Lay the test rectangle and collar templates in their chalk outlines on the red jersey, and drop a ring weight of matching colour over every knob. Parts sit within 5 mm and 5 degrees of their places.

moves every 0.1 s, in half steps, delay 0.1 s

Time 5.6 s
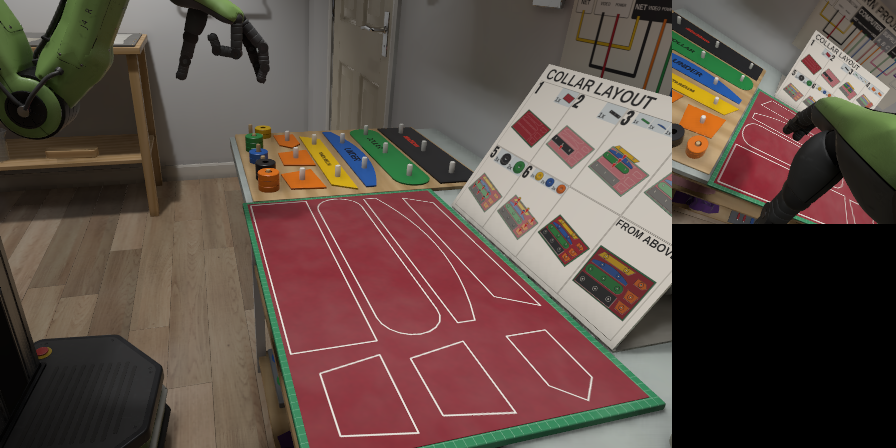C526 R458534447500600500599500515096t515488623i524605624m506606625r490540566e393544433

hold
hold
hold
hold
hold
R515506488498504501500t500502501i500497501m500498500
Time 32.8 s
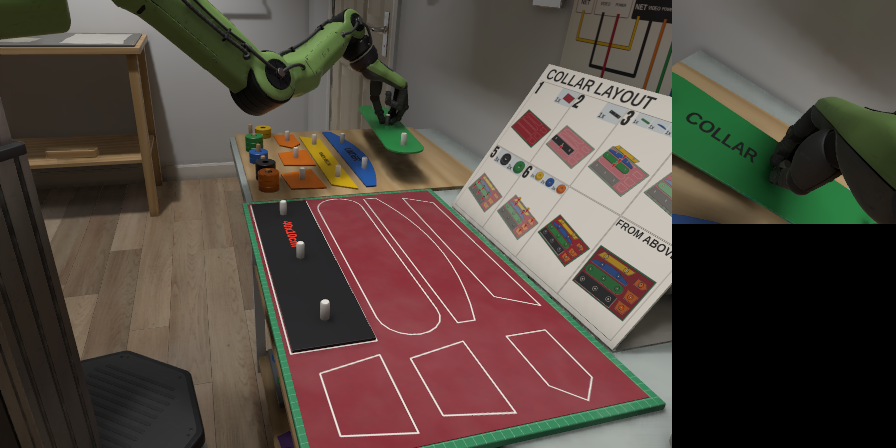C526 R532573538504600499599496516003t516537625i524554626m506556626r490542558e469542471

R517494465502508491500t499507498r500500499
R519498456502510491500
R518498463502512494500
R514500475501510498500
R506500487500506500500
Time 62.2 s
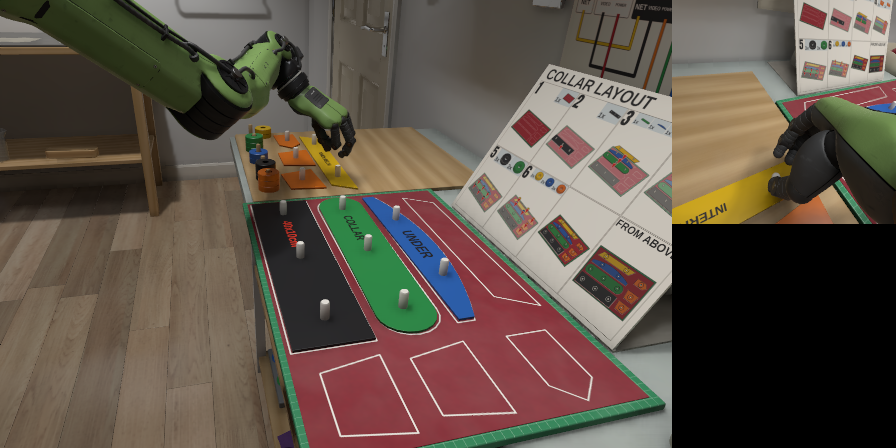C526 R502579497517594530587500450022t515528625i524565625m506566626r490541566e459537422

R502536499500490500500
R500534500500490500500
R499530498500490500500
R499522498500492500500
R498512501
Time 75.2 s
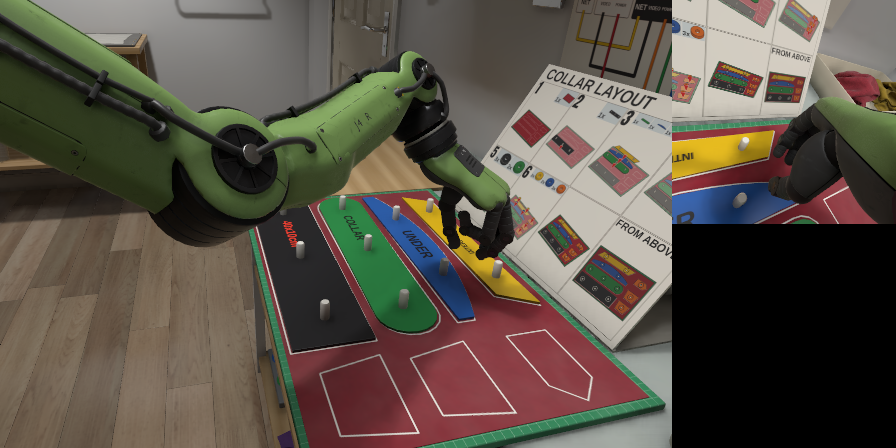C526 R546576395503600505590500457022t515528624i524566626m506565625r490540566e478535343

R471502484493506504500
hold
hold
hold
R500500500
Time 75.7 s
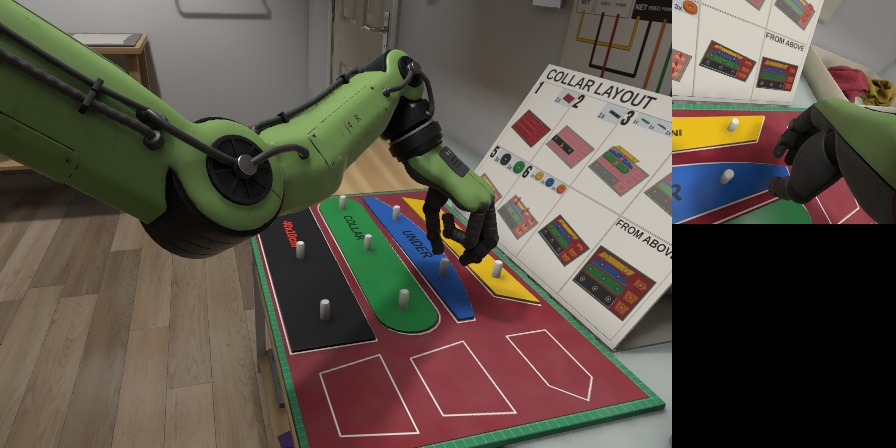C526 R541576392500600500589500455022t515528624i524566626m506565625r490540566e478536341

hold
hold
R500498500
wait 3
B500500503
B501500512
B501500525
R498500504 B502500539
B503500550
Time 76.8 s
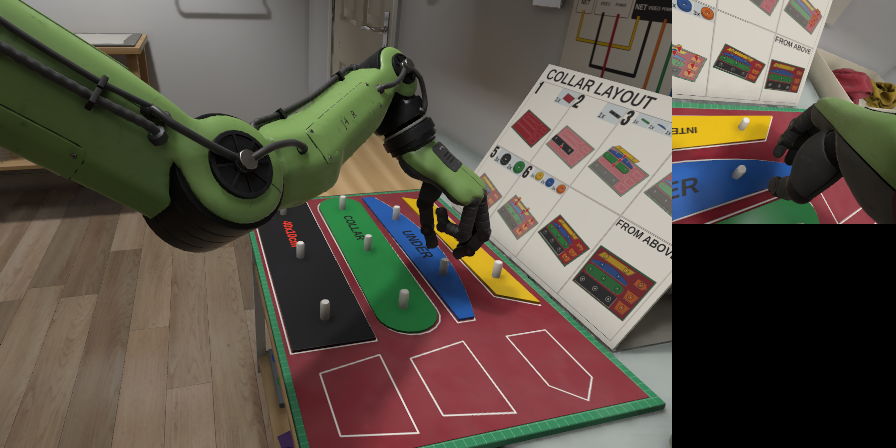C526 R539576398500600500591500458022t515528624i524566626m506565625r490540566e477536345

B504500560
R498500501 B504500567
B504500573
B504500576
R497498499 B504500577
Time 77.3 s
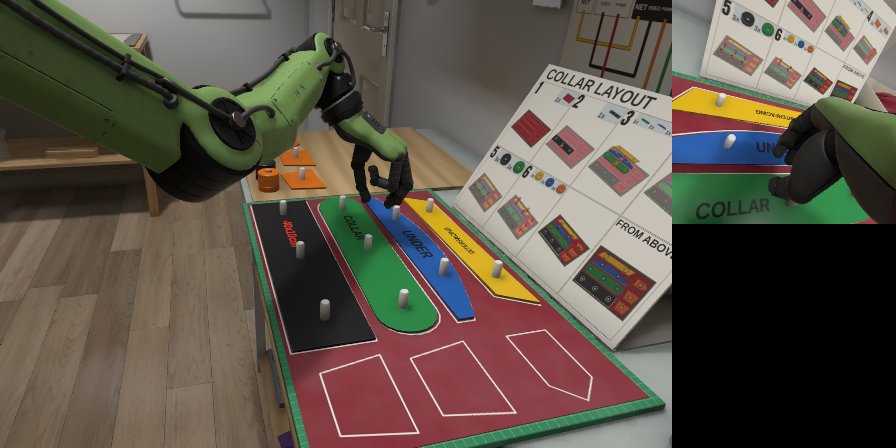C526 R516576437500600500598500479022t515528624i524566626m506565625r490540566e468536371

B504500576
R498500501 B504500572
B504500566
R500500500 B504500557
B503500547
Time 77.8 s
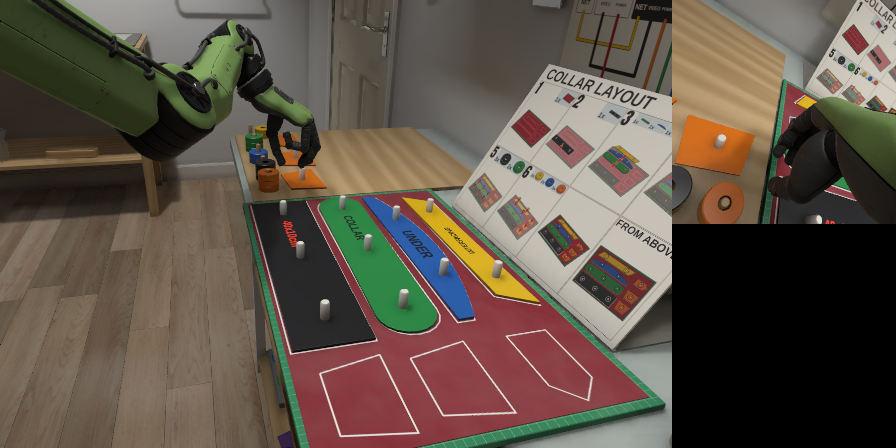C526 R478576474500600500600500507022t515528624i524566626m506565625r490540566e450536398

B502500536
R502498500 B501500523
B501500510
R504500500 B506500498
B517500490
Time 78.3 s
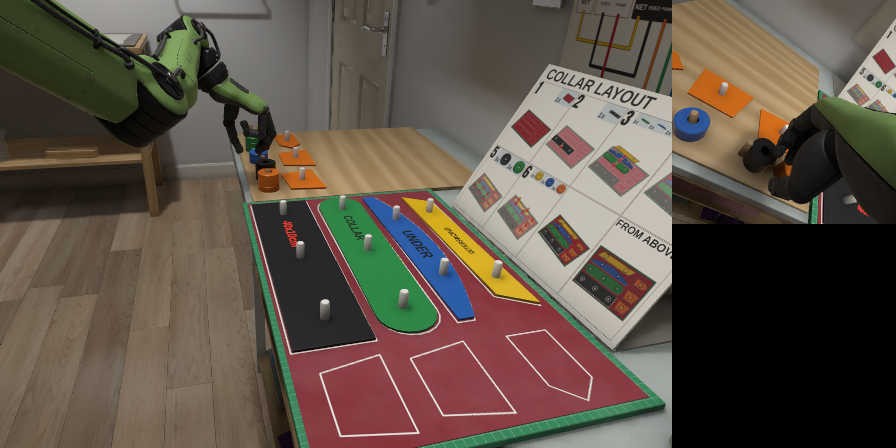C526 R459576487500600500598500518022t515528624i524566626m506565625r490540566e440536408

B530500483
B543499478
R497504505 B552499473
B559499471
B563498469
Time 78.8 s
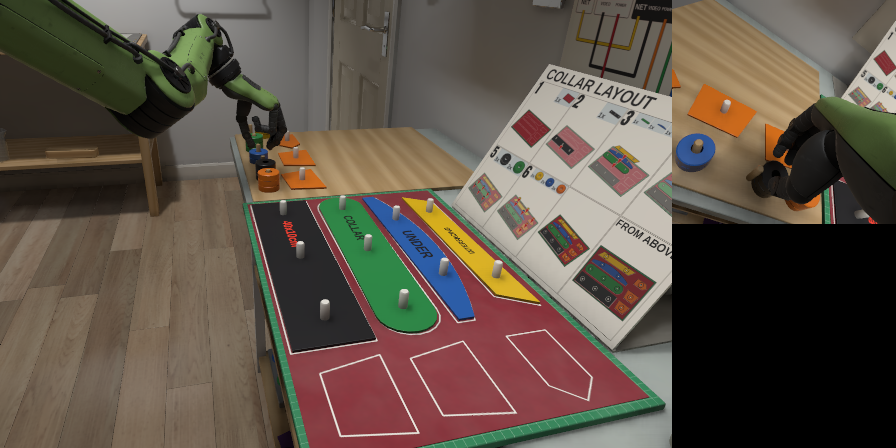C526 R465576497500600500599500512022t515528624i524566626m506565625r490540566e440536420

B564498466
B561498468
B556499471
R501498498 B549499475
B540499479
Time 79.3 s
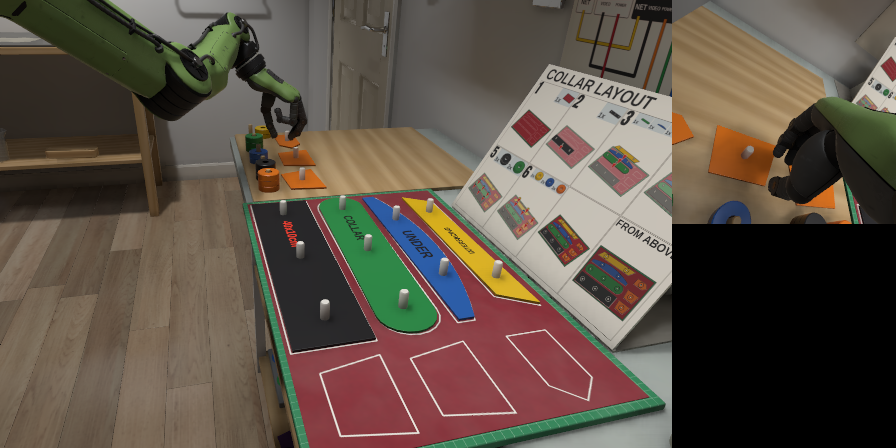C526 R474577516500600500600500500022t515528624i524566626m506565625r490540566e441536442

B527499485
R499498496 B514500493
hold
hold
hold
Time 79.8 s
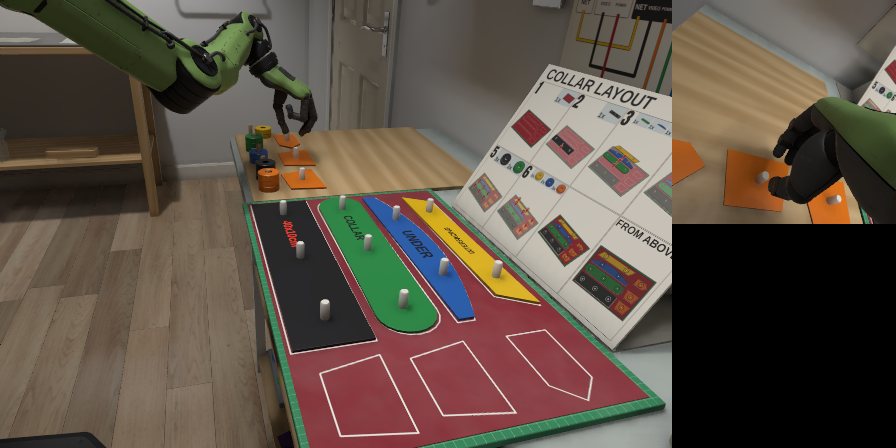C526 R479577523500600500600500495022t515528624i524566626m506565625r490540566e442536450

hold
hold
hold
hold
R501516504500494500500
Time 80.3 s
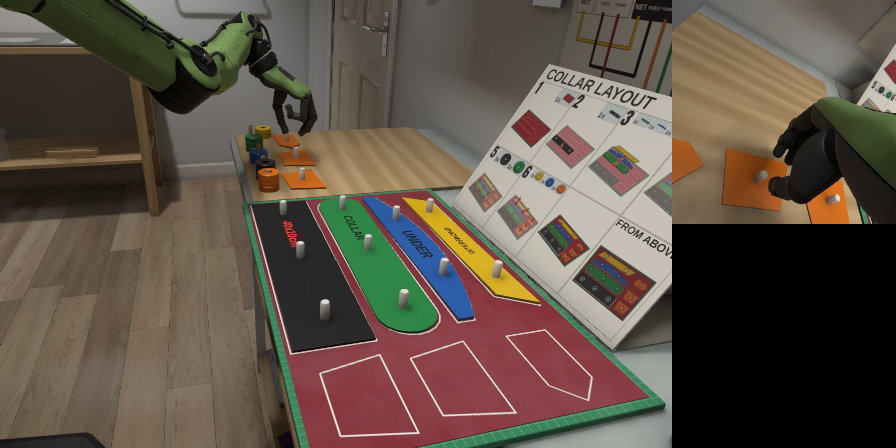C526 R479576523500600500600500495022t515528624i524566626m506565625r490540566e442536450

R505536507500490500500
R504550505500486500500
R501552502500486500500
R498544501500488500500
R500530500502492499500
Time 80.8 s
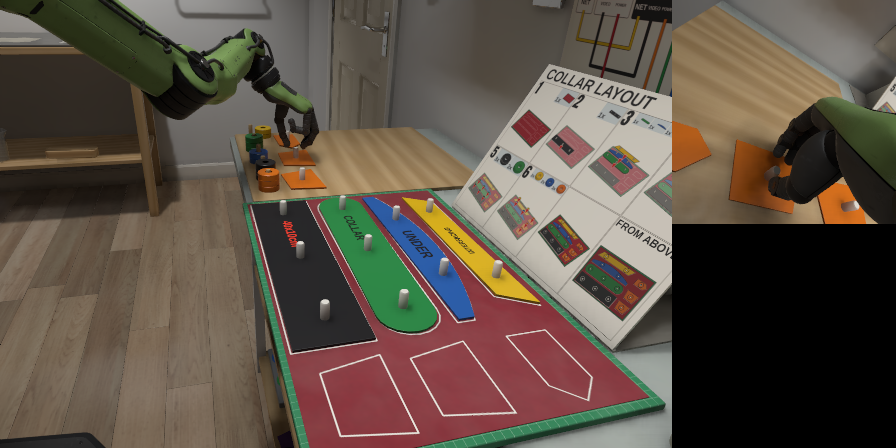C526 R479586524500600500600500505022t515528624i524566626m506565625r490540566e441539449

R500514500
R500504500500498500500
hold
hold
hold
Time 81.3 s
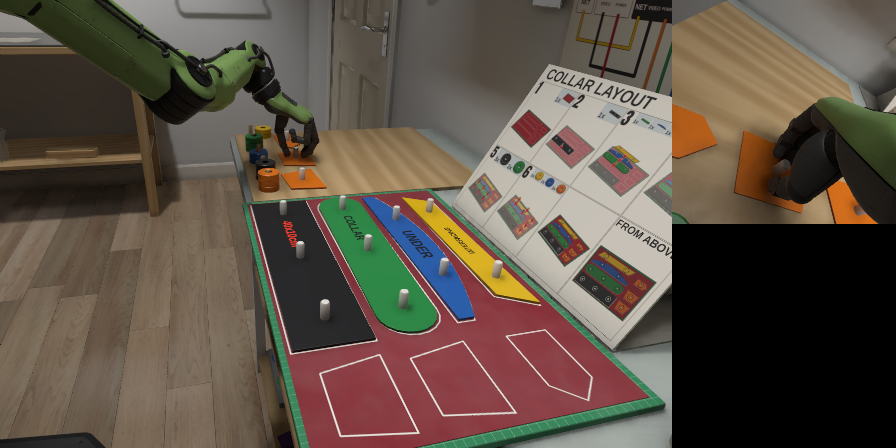C526 R479590524500600500600500509022t515528624i524566626m506565625r490540566e440540448

hold
Rt500505500i500494500m500495500
hold
Ri500493500m500495500
Rt500505500i500493500m500495500
Rt500504500i500493500m500495500
Rt500504500i500493499m500495500
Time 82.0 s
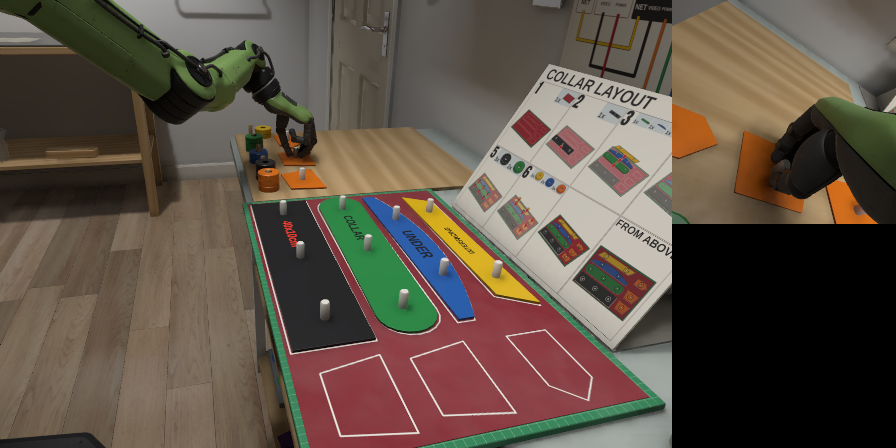C526 R479590524500600500600500509008t515534624i524557626m506558625r490540566e440540448

Ri499494499m500495500
Rt501504499i499497499m500499499
Rt501508497i499497499m500498498r500500497
hold
R498496501t501509498i499495499m500496499r500500497
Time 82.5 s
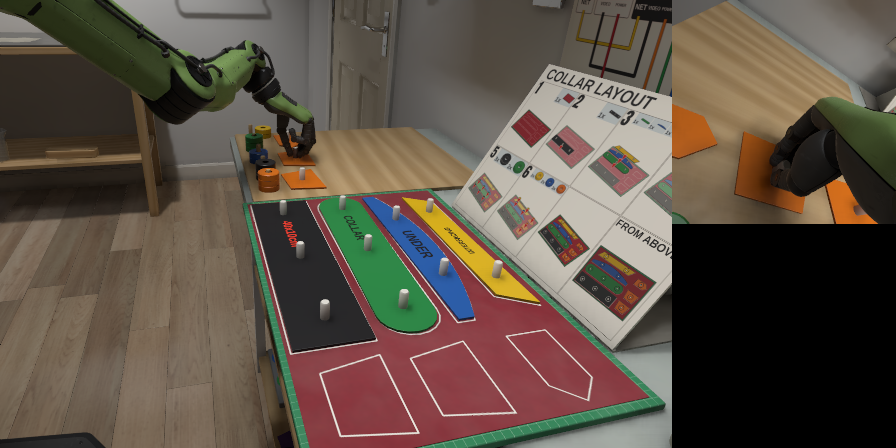C526 R479590524500600500600500509004t515536624i524554626m507556625r490540564e440540448

R498490501500502500500t501508498r500500497
R500484500500504500500
R500476500
R500466500499502498500m499495498r500501497
R499458498501500496500
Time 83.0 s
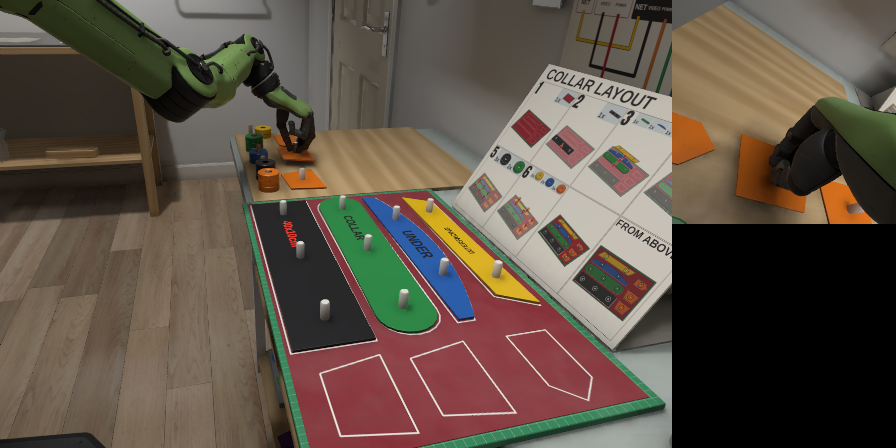C526 R479586524500600500600500507003t515536625i525553626m507556626r490540561e440539448

R497456499501498496500
R497456499499496496500
R500458500499498496500
R501466502
R500480500500502500500
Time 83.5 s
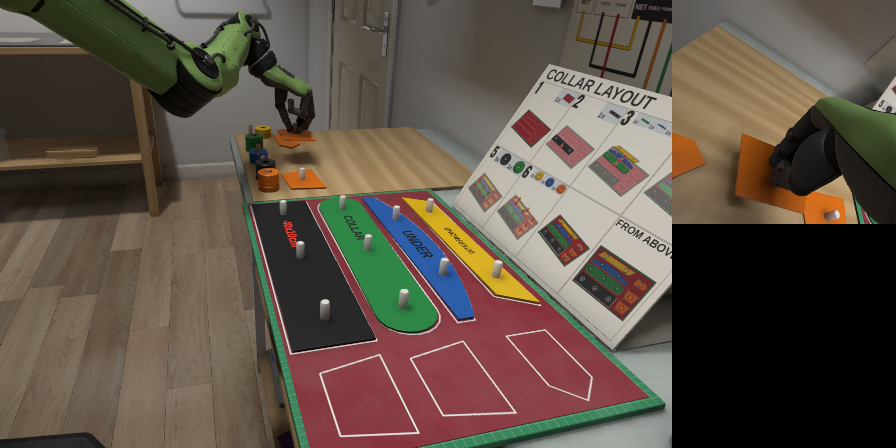C526 R479575523504600500600496508003t515536625i525553626m506556626r490541558e443537448

R498492501
hold
hold
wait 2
R491496505500494500500
R483492511500488500500
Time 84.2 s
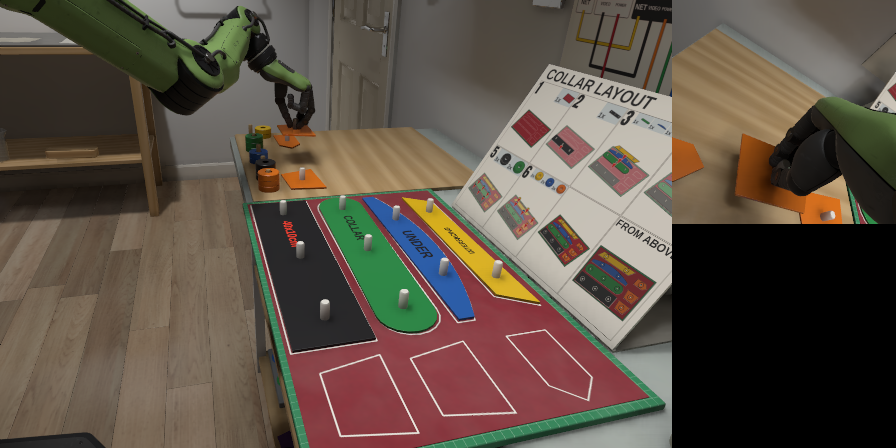C526 R479573524504600500600496507003t515536625i525553626m506556626r490541558e443536448

R476492517501480497500
R469496522501474497500
R465498525501468497500
R459496528502466495500
R456498531504464494500
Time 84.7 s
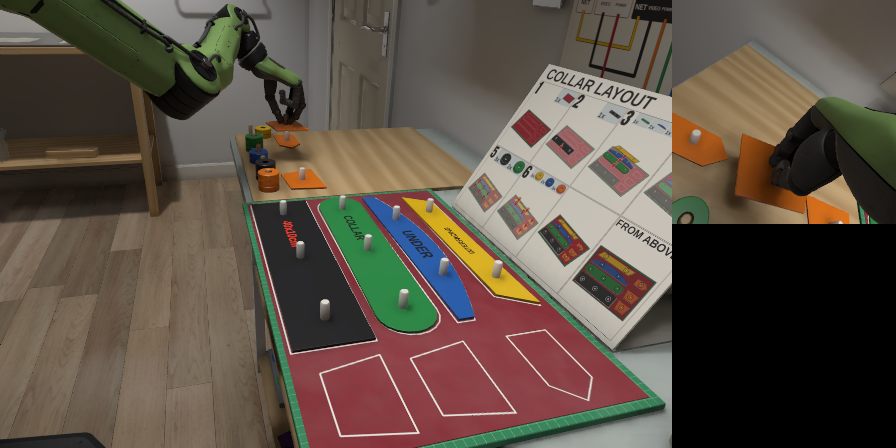C526 R473572528506600501596494527003t515536625i525553626m506556626r490541558e442538448

R454500531505464496500
R449500535505464496500
R444500539503464497500
R445502541502468499500
R448502540502472499500
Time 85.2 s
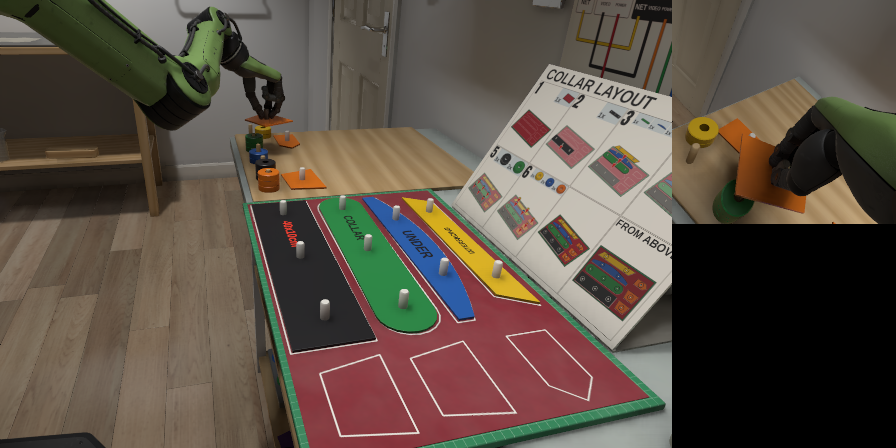C526 R460571537509599507582489557003t515536625i525553626m506556626r490541558e438542447

R458502530500480500500
R469502522500486500500
R483502512500492500500
hold
hold
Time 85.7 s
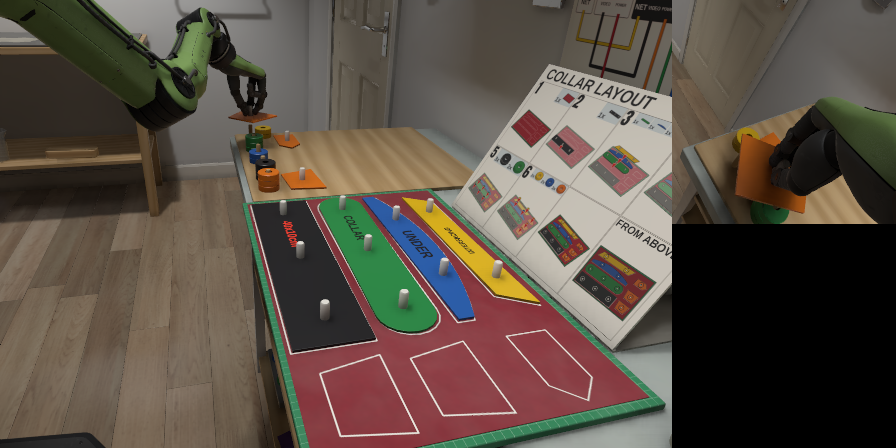C526 R450572545508599508570489570003t515536625i525553626m506556626r490541558e432544450

hold
B498500498
B491500491
B481500480
R502496495 B470501470
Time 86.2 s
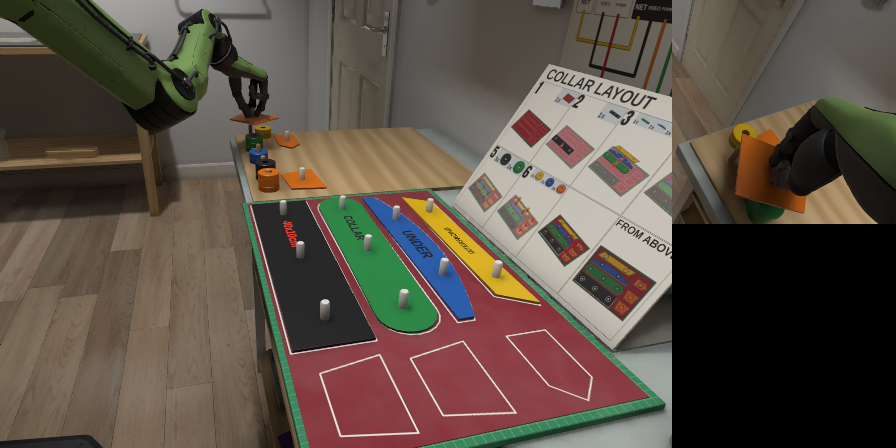C526 R453573541508599508572489569003t515536625i525553626m506556626r490541558e433544448

R503494492 B461501460
B453502453
B446503445
R499498498 B440503439
R500498496 B435504435
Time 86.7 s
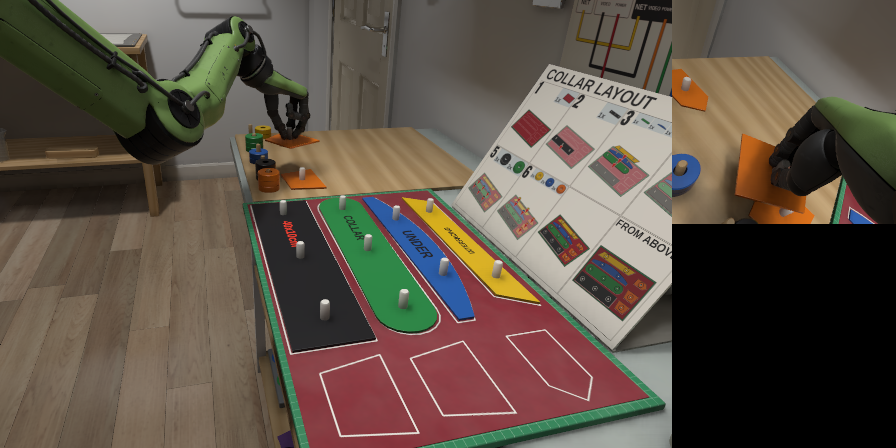C526 R481572497509599507583489555003t515536625i525553626m506556626r490541558e444544413

B432504431
B431505429
B432505430
B433504432
B436504437
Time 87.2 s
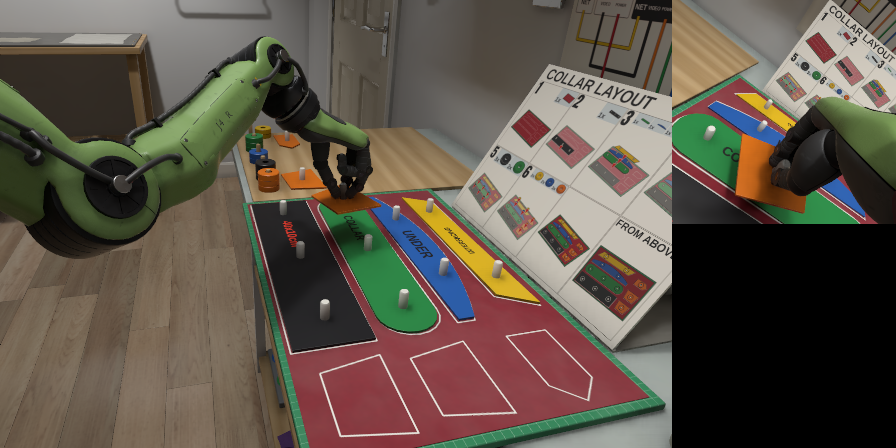C526 R507572422511599504594489532003t515536625i525553626m506556626r490541558e449544352

B441504440
B447503445
B454503454
B462502462
B472501472
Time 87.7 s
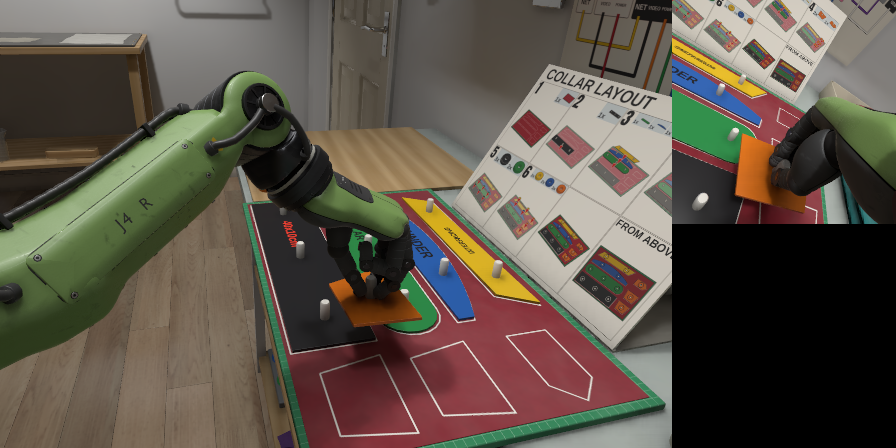C526 R512572359511599502599488511003t515536625i525553626m506556626r490541558e441544301

R500500504 B482501483
R500500507 B492501491
Rt500507498i498495498m500495497r500501500
hold
hold
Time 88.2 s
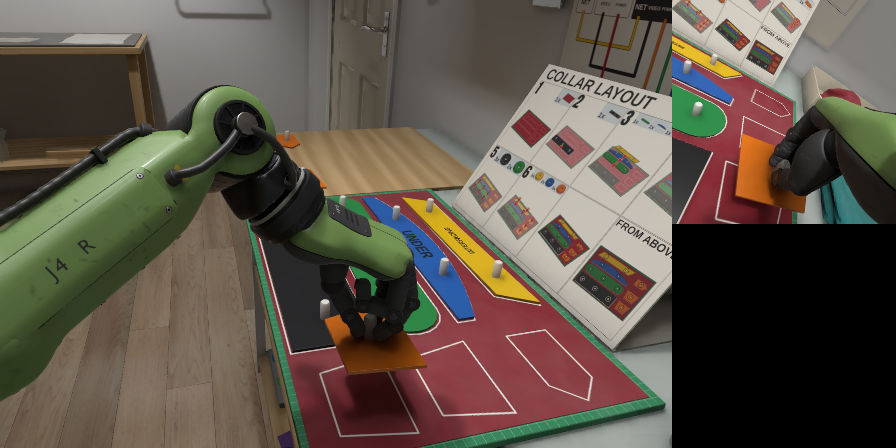C526 R511572348511599502599489508003t514536625i524553626m506555625r490542558e436544288

hold
hold
hold
hold
R499520497501504503500
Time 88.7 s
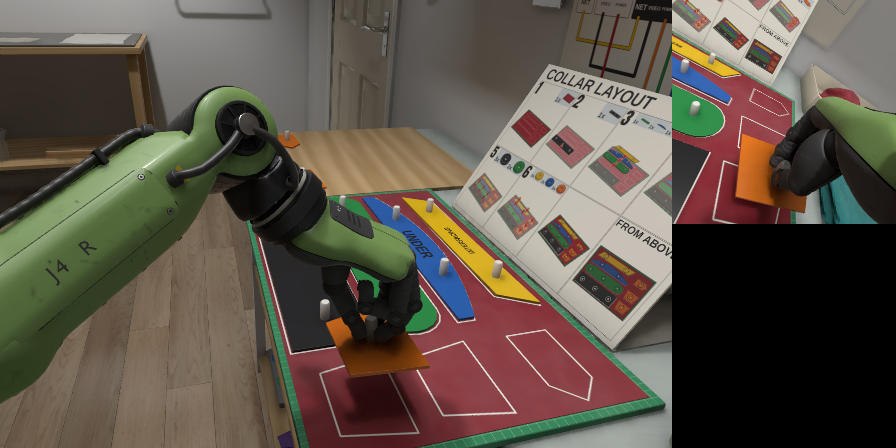C526 R512572347511599502599489507003t514536625i524552626m506555625r490542558e436544287

R498538495502506505500
R498548496502508508500
R499548497502508508500
R498548499502504505500
R498546499501498503500
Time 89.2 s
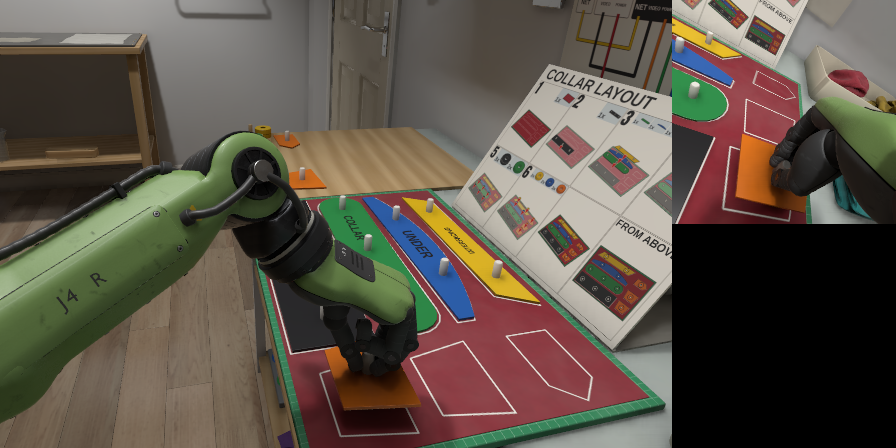C526 R511583346505600503600495501003t514536625i524552626m506555625r490542558e435545288

R500534500500496500500
R500522500500496500500
hold
hold
R500500500
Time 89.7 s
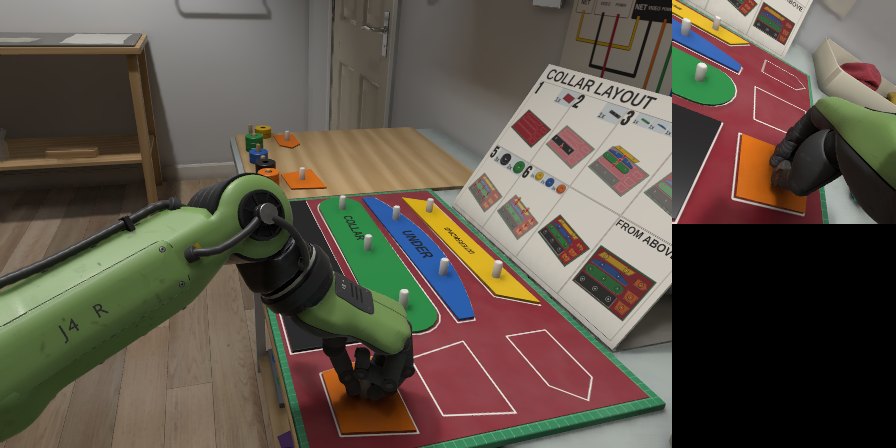C526 R511589346505600503600495504003t514536625i524552626m506555625r490542558e433547289

hold
Rt501506499i499497499m500497499
Rt500502500i500499500m500499500
Rt500499500i500501500m500501500
Rt500498500i500502500m500502500
Rt500497499i500505500m500503499
Rt500496500m500504500
Rt501491500i500513500m500509500r500499503
Rt501495500i500509499m500507500r500499505
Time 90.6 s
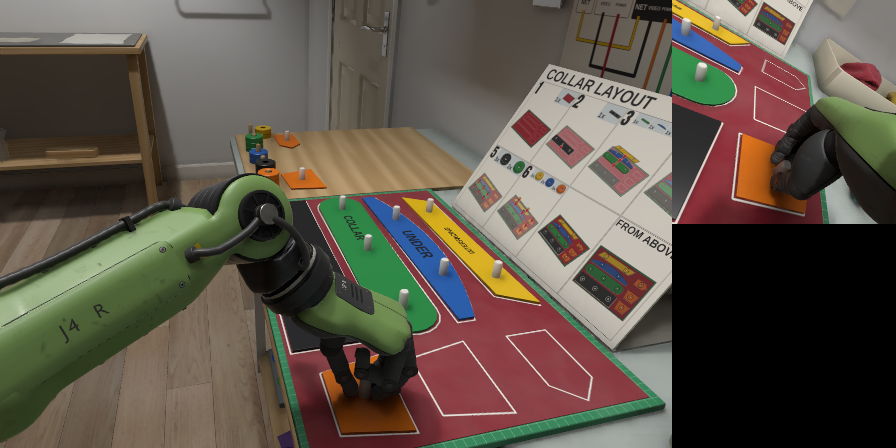C526 R511589346505600503600495504012t514532625i524558626m506560625r490542558e433547289

Rr500499505
Rm500501500r500499504
R500498500r500499503
R500482500500502500500
R500464500500506500500t500501500
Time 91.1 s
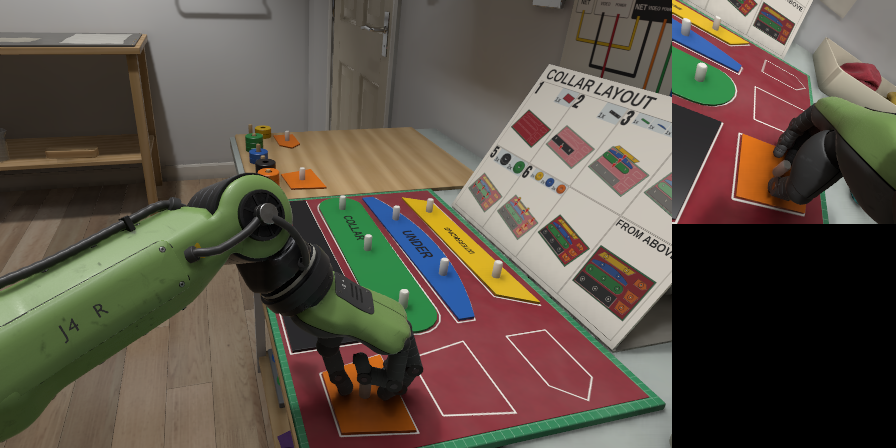C526 R511589346505600503600495504023t515528624i524566625m506566625r490540565e433547289

R501442494500512500500
R503432483500518500500
R506448462499524502500
R507474444498530503500
R510490437498534503500
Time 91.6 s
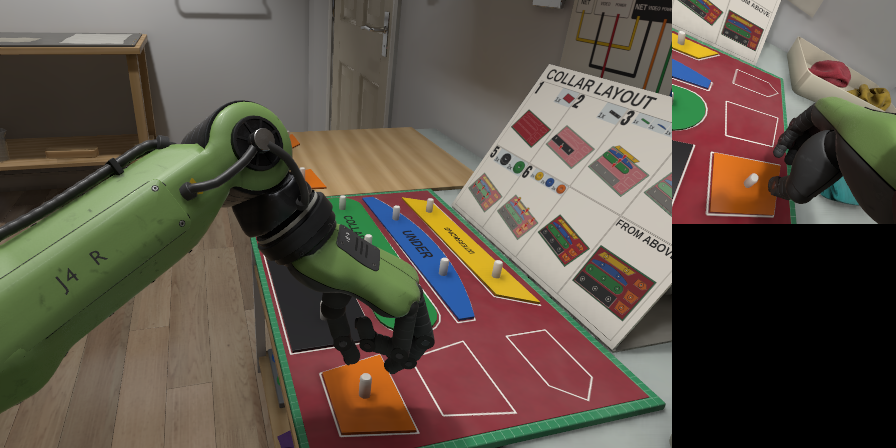C526 R512576340505600502599496488022t515528624i524566625m506566625r490540566e437543287

R511496440500536504500
R509498443500536504500
R507500447498534503500
R506502448498534503500
R506502448498534503500
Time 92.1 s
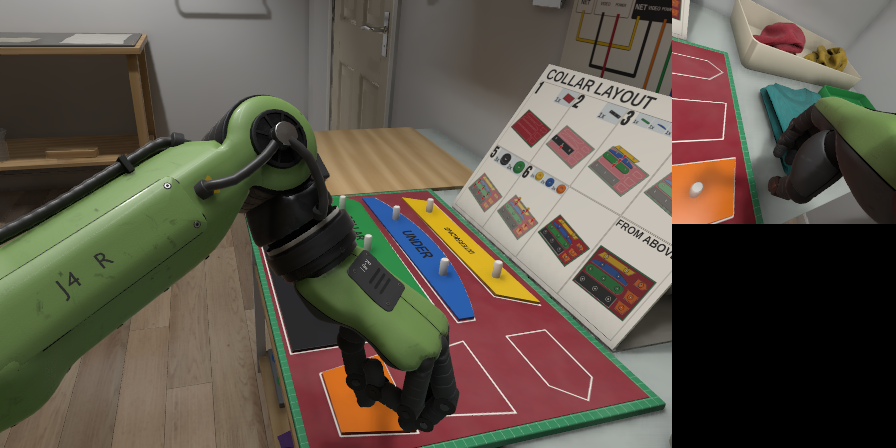C526 R514575325501600501590499457022t515529624i524566625m506566625r490540566e440540282

R507504451499534502500
R507504456500534500500
R505504464500528500500
R504502472499520502500
R502500485
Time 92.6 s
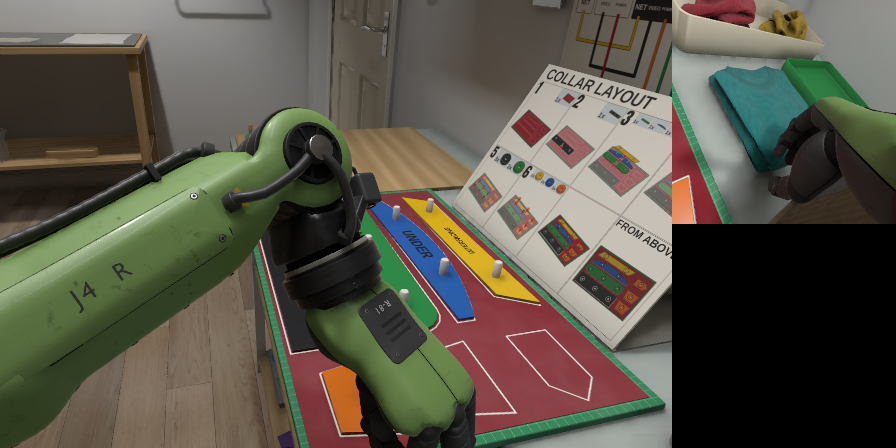C526 R516576313500600500574500433022t515529624i524566625m506566625r490540566e442538280

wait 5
R499500502
hold
hold
hold
B503500503
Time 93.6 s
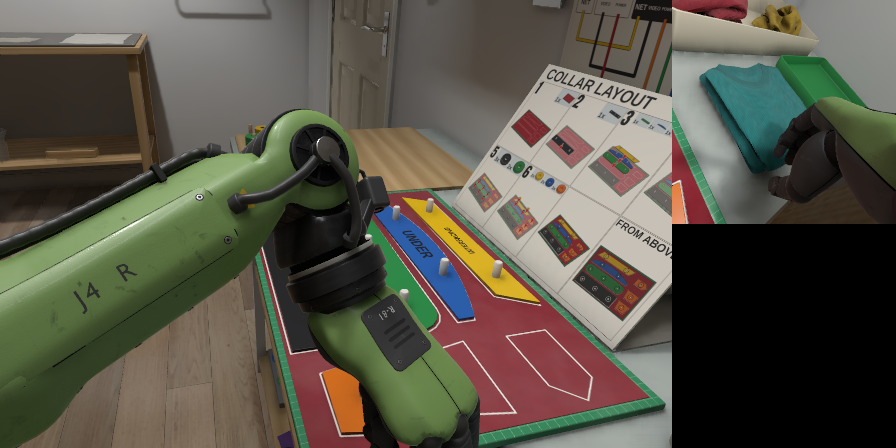C526 R516576312500600500572500431022t515529624i524566625m506566625r490540566e443537280

B510500512
B521500524
R500502507 B533501532
B542501538
R501502506500500500500 B550501548
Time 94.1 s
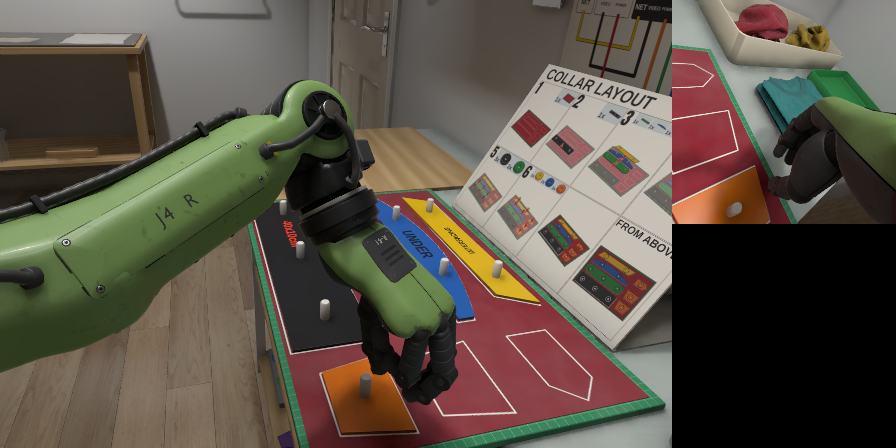C526 R518576341500600500579500439022t515529624i524566625m506566625r490540566e447537297

B556502557
B561502565
B563502570
R497500503 B563502572
B561503573
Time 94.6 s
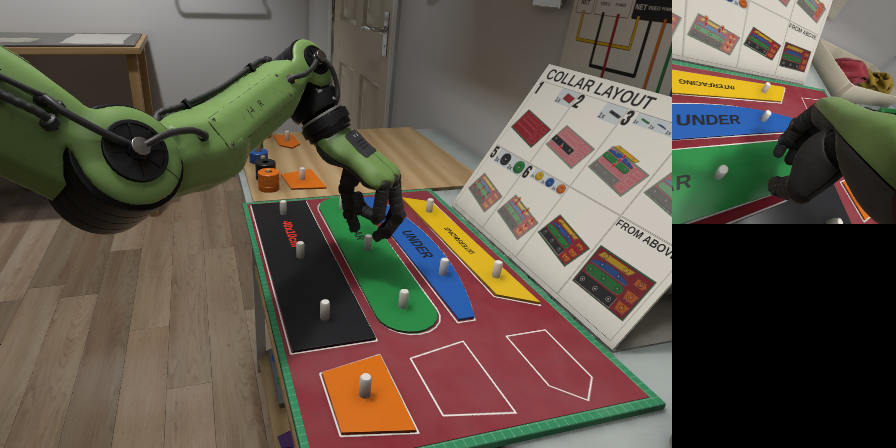C526 R512576414499600500592501460022t515529624i524566625m506566625r490540566e454537352

B558502570
B552502563
B545501555
B536501546
B526500533
